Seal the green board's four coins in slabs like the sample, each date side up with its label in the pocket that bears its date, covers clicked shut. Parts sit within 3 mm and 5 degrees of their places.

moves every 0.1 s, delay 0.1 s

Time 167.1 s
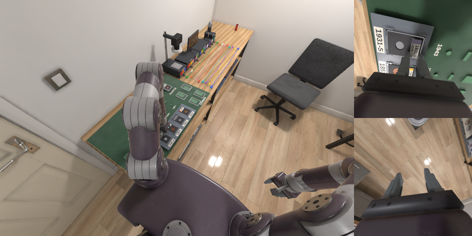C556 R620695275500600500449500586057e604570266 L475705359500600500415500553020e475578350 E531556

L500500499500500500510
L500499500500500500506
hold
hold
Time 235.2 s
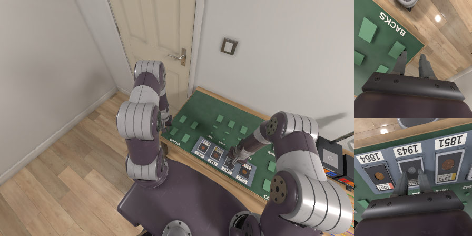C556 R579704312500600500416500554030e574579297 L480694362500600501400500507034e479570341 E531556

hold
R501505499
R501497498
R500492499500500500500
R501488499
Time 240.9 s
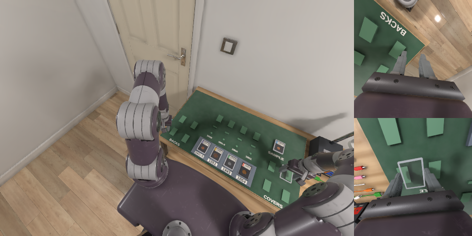C556 R644698294501600500416500555058e610581274 L479694361500600500400500507034e478570340 E531556

R441499506
R440500506
R441500506
R442501505
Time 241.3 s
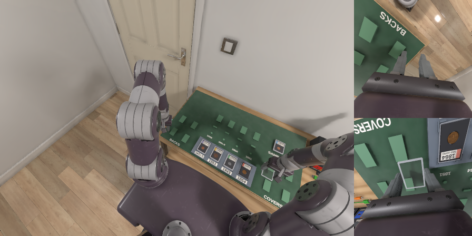C556 R618698297501600500416501555058e598575280 L480694361500600500400500507034e478570340 E531556

R451503504
R462506503
R475507502
R486506501
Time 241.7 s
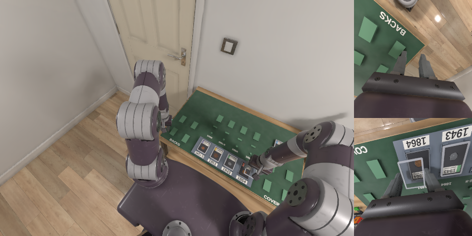C556 R599700299501600500416501555058e589575286 L480694361500600500400500507034e478570340 E531556

R494503500
hold
R499500499
hold
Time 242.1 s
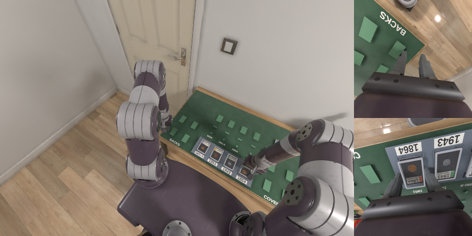C556 R597701299500600500416500555058e588576287 L480694361500600500400500507034e478570340 E531556

hold
hold
hold
R500500499
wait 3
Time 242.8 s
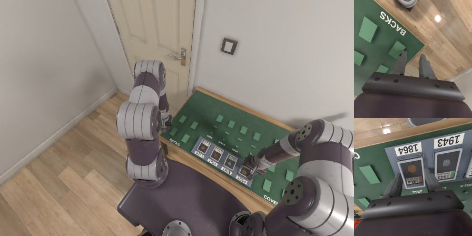C556 R597701299500600500416500555058e588576287 L480694361500600500400500507034e478570340 E531556

R500499499
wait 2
R500503499
R499506498
R499505498
R500503499
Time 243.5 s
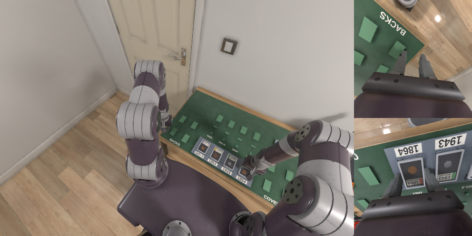C556 R597703299500600500416500555058e589578287 L480694361500600500400500507034e478570340 E531556

hold
R500500499500500500506
hold
hold
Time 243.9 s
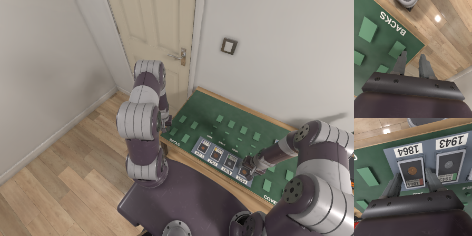C556 R597704299500600500416500555064e589578288 L480694361500600500400500507034e478570340 E531556

hold
R500495499
R500493499501500500466
R500495499
hold
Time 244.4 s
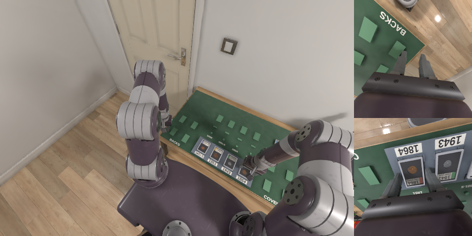C556 R597702299500600501416500555031e589577287 L480694361500600500400500507034e478570340 E531556

R500499500
hold
R500501499
R500503499
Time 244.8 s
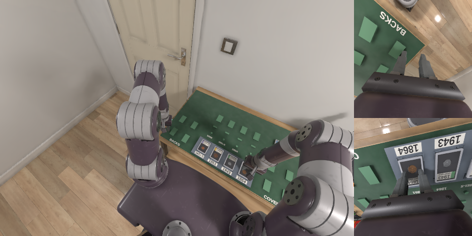C556 R597703299500600500416500555030e589577287 L480694361500600500400500507034e478570340 E531556

R500505499
R500505499
R499507499
R499509499
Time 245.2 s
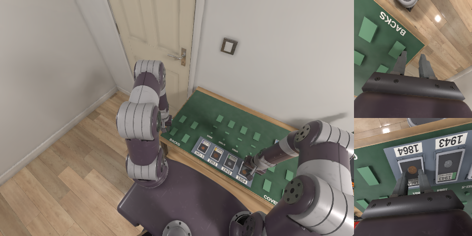C556 R597704300500600501416500555030e589578288 L480694361500600500400500507034e479570341 E531556

R500511499
R500513499
hold
R502500500
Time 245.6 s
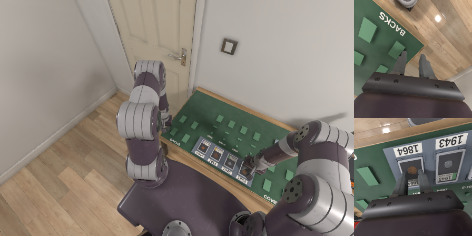C556 R598704300500600501416500555030e590579288 L480694362501600501400500507034e479570341 E531556

hold
hold
R499501498
hold
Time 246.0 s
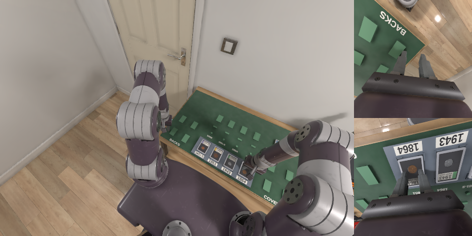C556 R598703300500600501416500555030e589578287 L480694361500600500400500507034e478570340 E531556

hold
R499497498
R500492497
R505487494
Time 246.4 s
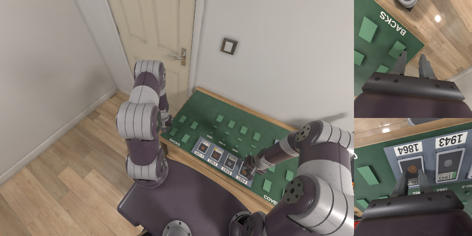C556 R597702299500600500416500555030e589576286 L480694361500600500400500507034e478570340 E531556

R511484488500500500520
R518484480
R525484473
R529484468
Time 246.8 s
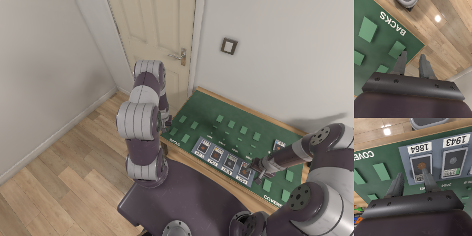C556 R605695292500600501416499554050e593570278 L480694361500600500400500507034e478570340 E531556

R530484466
R527485471
R521486477
R514492484
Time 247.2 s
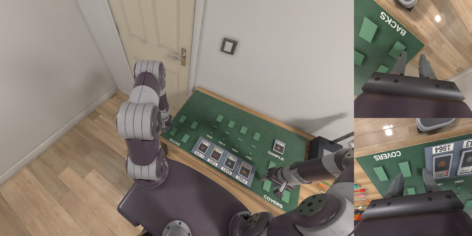C556 R617688279499600501416499555050e599565267 L480694361500600500400500507034e478570341 E531556

R508498491
R504500496
hold
hold
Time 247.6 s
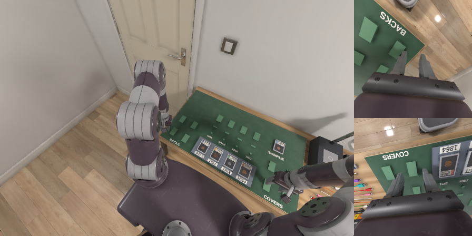C556 R618688277500600500416499555050e600565265 L480694361500600500400500507034e478570340 E531556

hold
hold
hold
hold
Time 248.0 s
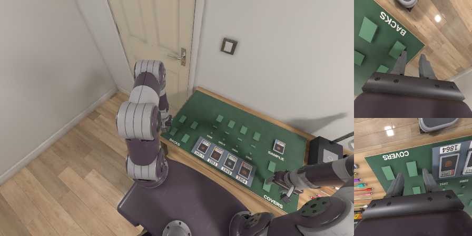C556 R618688277500600500416500555050e600565265 L480694361500600500400500507034e478570341 E531556

hold
hold
hold
hold
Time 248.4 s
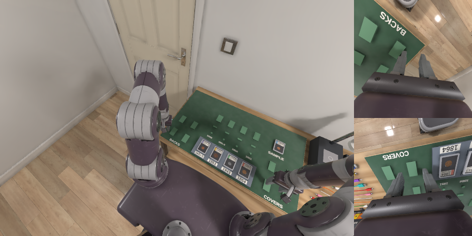C556 R618688277500600500416500555050e600565265 L480694361500600500400500507034e478570340 E531556

hold
